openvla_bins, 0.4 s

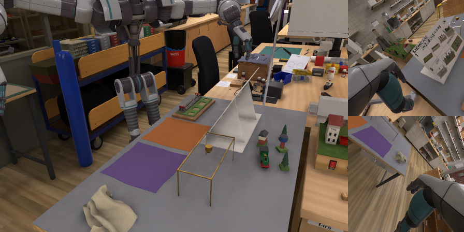R -686 -48 1010, -31 90 30, 69 43 -58, 119, tips 21 -14 152, 30 130 154, 6 130 155. L 397 -351 1561, 4 90 44, -59 -33 73, 35, tips 21 -20 153, 21 -96 155, 9 -54 93. Base. Camera 1506, -3 -90 -44

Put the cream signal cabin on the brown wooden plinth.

153 138 139 146 119 100 255 128 128 128 128 128 128 128 128 128 128 128 128 128 128 128 75 128 128 128 128 128 128 128 128 128 128 128 128
